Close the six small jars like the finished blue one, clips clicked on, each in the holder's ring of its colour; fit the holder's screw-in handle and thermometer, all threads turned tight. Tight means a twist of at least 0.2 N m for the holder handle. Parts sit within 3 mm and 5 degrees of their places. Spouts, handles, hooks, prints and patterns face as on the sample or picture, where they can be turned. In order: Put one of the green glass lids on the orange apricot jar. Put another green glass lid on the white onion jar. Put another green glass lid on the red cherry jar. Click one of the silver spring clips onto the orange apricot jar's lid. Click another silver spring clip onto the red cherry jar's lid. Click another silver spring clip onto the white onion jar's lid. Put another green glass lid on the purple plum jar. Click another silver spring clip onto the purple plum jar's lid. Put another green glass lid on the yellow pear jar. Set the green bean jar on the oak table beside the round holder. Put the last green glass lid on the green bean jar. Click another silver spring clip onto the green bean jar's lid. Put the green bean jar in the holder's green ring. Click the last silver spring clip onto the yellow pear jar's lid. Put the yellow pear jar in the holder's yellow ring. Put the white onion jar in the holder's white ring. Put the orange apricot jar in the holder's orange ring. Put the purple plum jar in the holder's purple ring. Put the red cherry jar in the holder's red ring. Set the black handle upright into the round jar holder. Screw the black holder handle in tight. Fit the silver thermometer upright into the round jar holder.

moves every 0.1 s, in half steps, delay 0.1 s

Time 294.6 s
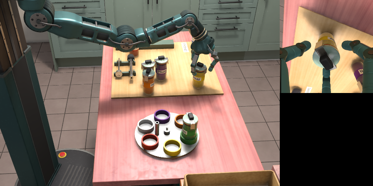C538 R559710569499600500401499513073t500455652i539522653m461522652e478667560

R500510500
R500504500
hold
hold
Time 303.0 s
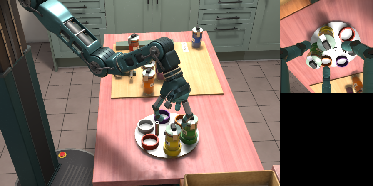C538 R522689469500600500435500576073t500455653i538522652m461522652e460662512

R500456500e500456500
R500456500e500458500
R500462500e500460500
R500460500e500460500
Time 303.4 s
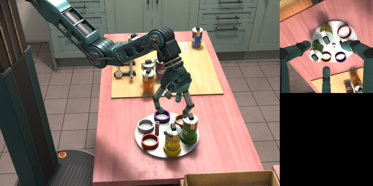C538 R522680469500600500435500576073t500455653i538522652m461522652e460652512

R500460500e500460500
R500460500e500460500
R500466500e499462502
R499476502e496468502
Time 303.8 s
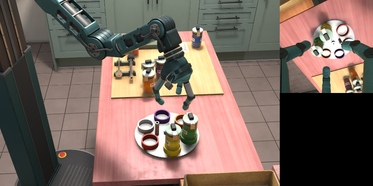C538 R522671469500600500435500576073t500455653i538522652m461522652e460644512

R499490502
hold
hold
hold
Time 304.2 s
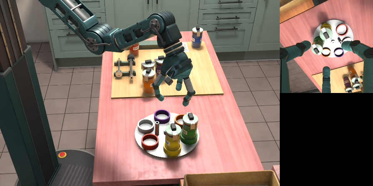C538 R522668469500600500435500576073t500455653i538522652m461522652e460640512

hold
R492506542500492500500
R485514588500486500500
R478520614499482502500
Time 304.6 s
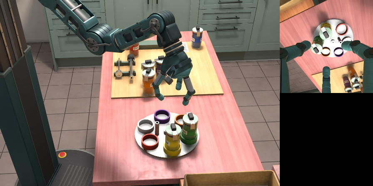C538 R522668472500600501433500574073t500455653i538522652m461522652e459642514

R477520623499480502500
R478522625500480500500
R478524625502480501500
R477526623502480501500
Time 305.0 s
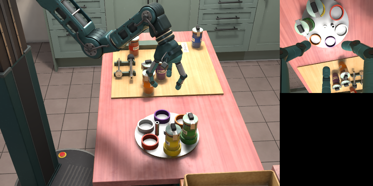C538 R517673498501600499423501564073t500455653i538522652m461522652e453654528

R477526623502480501500
R476526624502482501500
R477526623502482501500
R479528621502480501500
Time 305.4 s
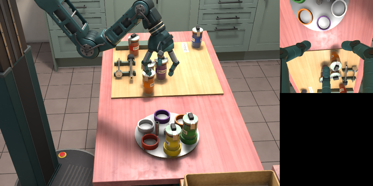C538 R512679525500600500415500552073t500455653i538522652m461522652e445662542

R479530621502480501500
R479532621500480500500
R480536619500480500500
R480540615502482501500
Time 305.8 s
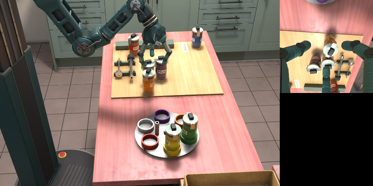C538 R507685552500600499408500539073t500455653i538522652m461522652e437666552

R481542606502484501500
R485540573502488501500
R492532540
R498518515501498498500
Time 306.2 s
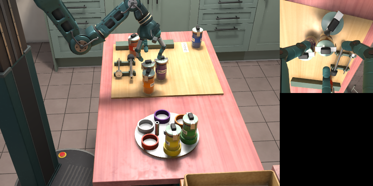C538 R502694574500600499404500527073t500455653i538522652m461522652e431668559

hold
hold
hold
R502534501
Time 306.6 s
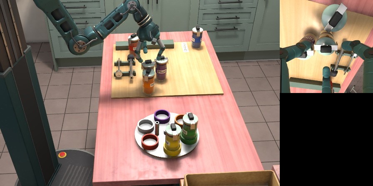C538 R502696576500600500404500526073t500455653i538522652m461522652e430668559

R502566501502500501500
R500570500
R501554498
R500538500
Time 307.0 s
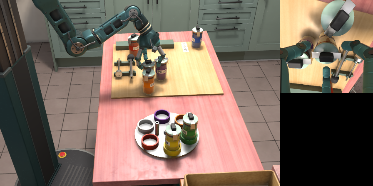C538 R502707576499600500404499526073t500455653i538522652m461522652e427669558

R498524499
R500512500
hold
hold
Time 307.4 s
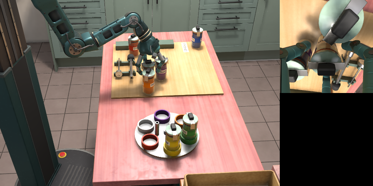C538 R502713576500600500404499526073t500455653i538522652m461522652e425670557

R500498500
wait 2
Rt500506500i496497501m505497501
Rt500512500i491495501m509495501
Rt500513499i490494500m510494500
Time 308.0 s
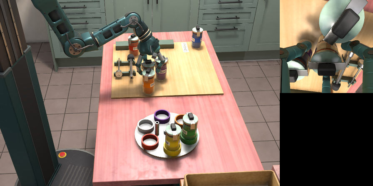C538 R502713576500600500404500526067t500458653i536521652m464521653e425670557

Rt500502500i496498500m504498500
Rt500508498i490494497m510494497
Rt500518494i479488491m521488491
Rt500527489i469482483m532482483
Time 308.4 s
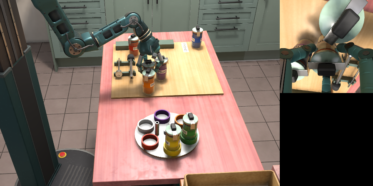C538 R502713576500600500404500526048t500468652i528516652m472516652e425670557

Rt500527488i468482482m532481482
R500474500t500526488
R500432500
R502396501
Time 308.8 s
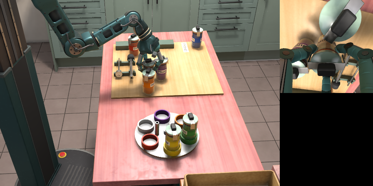C538 R502710576500600500404500526045t500469652i527516652m473516652e426670557

R500376500
R500378488500506500500
R499396468499518502500
R496430446499532502500
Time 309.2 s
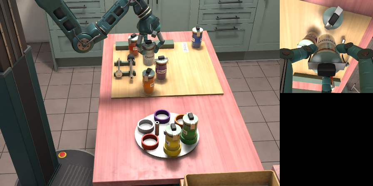C538 R502685574500600500404500530045t500469652i527516652m473516652e434667560

R495466426500544500500
R495490414500550500500
R494500411499550502500
R495506414499550502500
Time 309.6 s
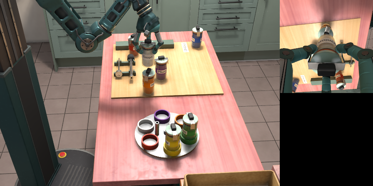C538 R502679558500600501419500559045t500469652i527516652m473516652e439665557

R495508417500552500500
R495510417500550500500
R494512416497550501500
R495514414497550501500
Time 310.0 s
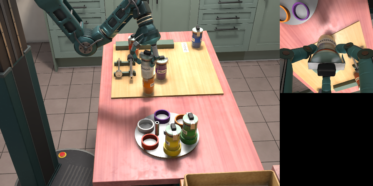C538 R501681539500600501447499585045t500469652i527516652m473516652e440665551

R495516414500550500500
R494518416500550500500
R495520417498550499500
R495522417498550499500
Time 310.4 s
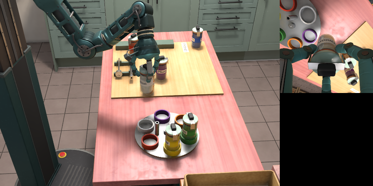C538 R500686521500600501483499599045t500469652i527516652m473516652e441664544

R494526416499550502500
R494538419499548502500
R496554427498544499500
R497560448498532499500
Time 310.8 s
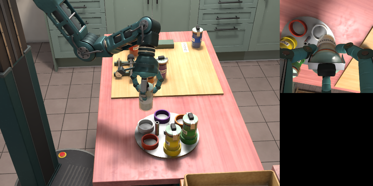C538 R499694502500600501521499598045t500469652i527516652m473516652e444662536

R498552477
R499534497
R498514503
hold
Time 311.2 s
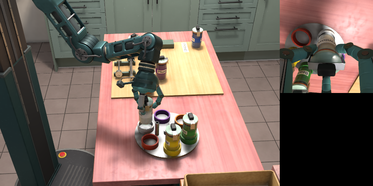C538 R499704497500600500530500595045t500469652i527516652m473516652e443662534

R499496502500500500500
hold
hold
R502520501
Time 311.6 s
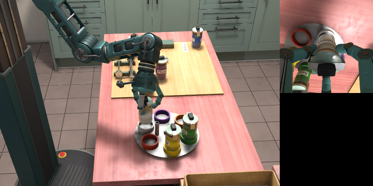C538 R498704498500600500530500595045t500469652i527516652m473516652e443662534

R501540503
R498538503
R500522500498500499500i468483482m532483482
R500512500i468483482m532483482
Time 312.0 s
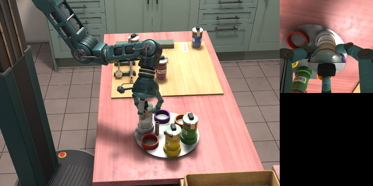C538 R499711498500600500530500595045t500469652i527516652m473516652e442663535

R498506499i468483482m532483482
R500502500i468483482m532483482
Ri468483482m532483482
Ri468483482m532483482
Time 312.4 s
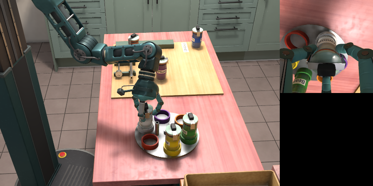C538 R499713498500600500530500595045t500469652i527516651m473516652e441663535

Ri468483482m532483482
R500500500t500520492i475487488m525487488
Rt500507498i491495497m509495497
Rt500499500i501500500m499500500
Rt500499500
Rt500499500i501501500m499501500
Rt500498500i501501500m499501500
R498498499t500495500i505503500m495503500
Rt500488500i510506500m491505500
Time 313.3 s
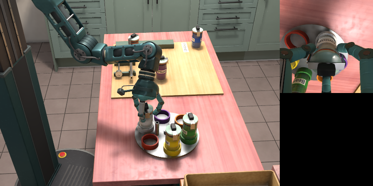C538 R499712498500600500530500595052t500466652i530517652m470517652e441663535

R500492500t500490500i508505500m492505500
R499470502
R501446503
R503434507498498496500
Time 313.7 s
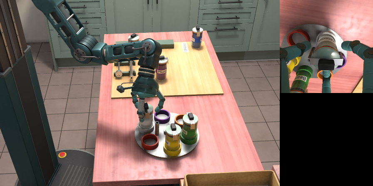C538 R498708498500600499530500595072t500455652i538522652m462522652e441663535

R505430515496496491500
R509444539496488488500
R517458563493480489500
R518472577495478492500
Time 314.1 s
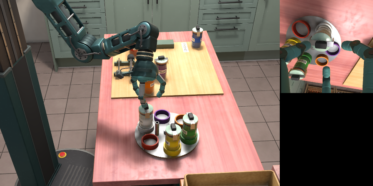C538 R500695504508600497524501597073t500455652i538522652m462522652e442663537

R517480582497476493500
R515486582499474494500
R510490582499474497500
R507494582500476500500
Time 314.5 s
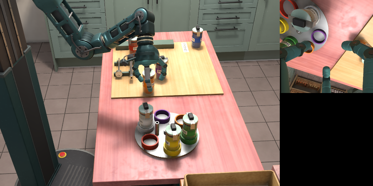C538 R504690522513599496506503600073t500455652i538522652m462522652e439665544

R505496583502476501500
R501500585503474502500
R497504583502474504500
R493510583500474507500
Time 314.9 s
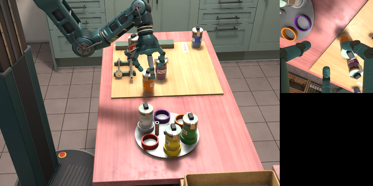C538 R504690540513599499487503599073t500455652i538522652m462522652e438666551

R491514579501474510500
R491520563501480513500
R494522543501486513500
R497522524500492512500
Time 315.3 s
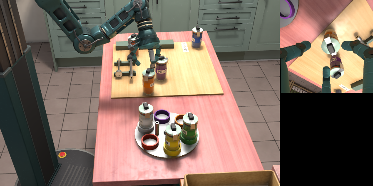C538 R502693556505600500470501595073t500455652i538522652m462522652e437666557

R499516509500498507500
R499508502501500503500
hold
hold
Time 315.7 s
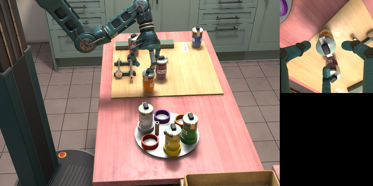C538 R502696558500600500468500595073t500455652i538522652m462522652e438665558

hold
R503534499
R504568500
R502570501
